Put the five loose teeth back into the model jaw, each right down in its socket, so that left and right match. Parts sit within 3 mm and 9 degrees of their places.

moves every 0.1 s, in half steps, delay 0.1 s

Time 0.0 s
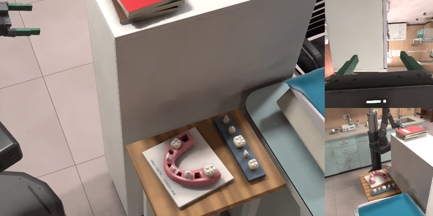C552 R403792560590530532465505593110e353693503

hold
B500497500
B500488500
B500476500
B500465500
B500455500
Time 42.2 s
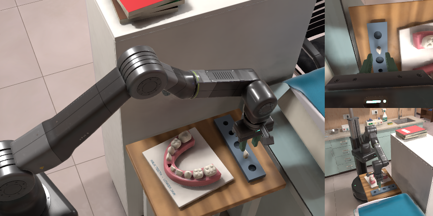C552 R568848481500600500408500460032e488744465

R498514498500502500500
R500532498500504500500
R500542498
R498538498
R496530499
R498522500
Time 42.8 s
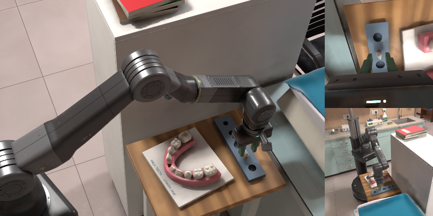C552 R569855481500600500408500461032e491748466

hold
R498502500
R498498500500500500468
hold
hold
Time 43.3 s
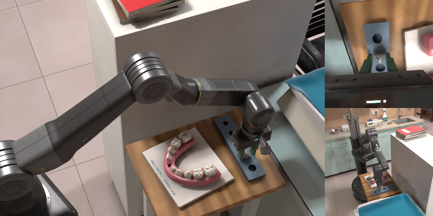C552 R569859481500600500408500461032e492750466

hold
hold
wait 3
R498484500
R498468500
R496446501
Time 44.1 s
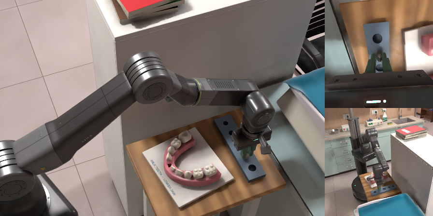C552 R569858481500600500408500461014e491750466

R494432499
R479428496
R460436491498502500500
R437454489
R420472485500502500500
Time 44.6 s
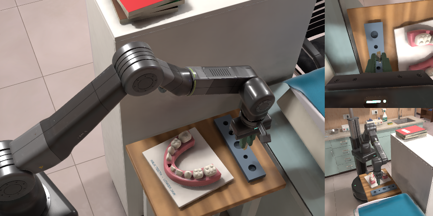C552 R565842480500600500408500462014e485738464

R409484481500504500500
R403490478500504500500
R399494479500504500500
R399496479
R401500481500504502500
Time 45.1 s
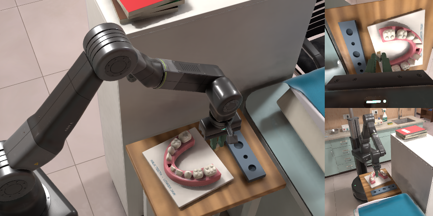C552 R540838475501600500406501465014e469720460

R401502481
R407504480498504500500
R416506482498504500500
R431508486
R449508488
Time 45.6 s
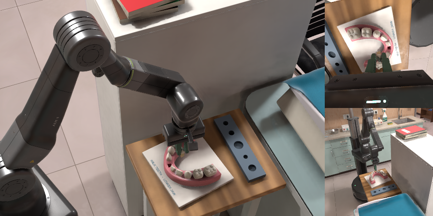C552 R515839470500600500405500468014e456710457

R473504495
hold
hold
hold
R497510496502502500500
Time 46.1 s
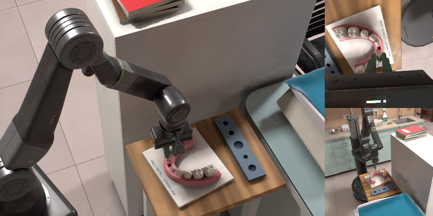C552 R509840468500600499405500468014e453708456

R497524496
R498530498
R498528500
R498522500
R498518498
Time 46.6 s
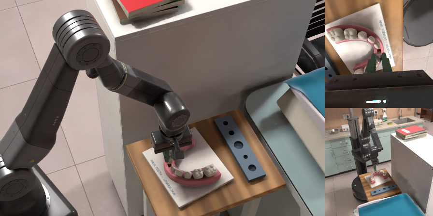C552 R509846468500600500405500469014e457711458

R498514498
R498512498
R498514500
R498516500
R498516500
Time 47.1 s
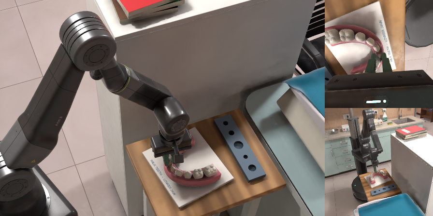C552 R509851468500600500405500469014e460713460

R498514500
R498510500
R498506500
hold
hold
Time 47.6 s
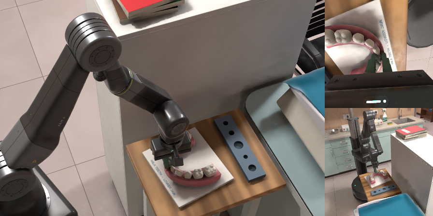C552 R509854468500600500405500469014e462715461

R498500500500500500510
hold
R498498500
hold
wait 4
R498486498
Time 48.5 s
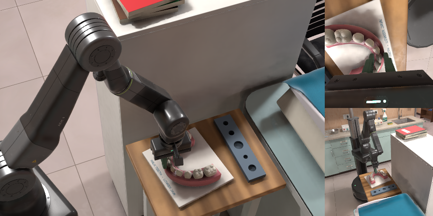C552 R508854468500600500405500469024e462715461

R498470498
R498452498
R498442500
R500440500503500493500
R500442500505500485500
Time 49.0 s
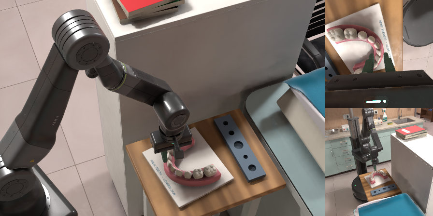C552 R509843468501600501405501469024e456710458

R502430500508500478500
R502416502509500472500
R502408502511500468500
R502406502512500465500
R504416499512500465500
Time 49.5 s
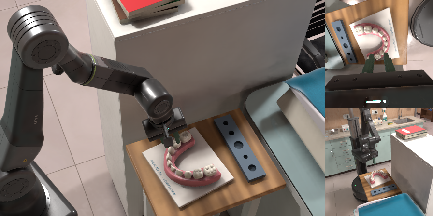C552 R510822468525596509408527470024e437699448

R504430499511500468500
R502450502510500476500
R502468502507500483500
R502486502502500489500
hold
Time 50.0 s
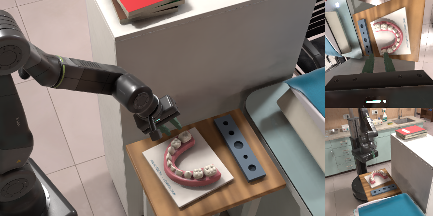C552 R510808468546587517417549473024e420694439

R498500500
hold
hold
hold
hold
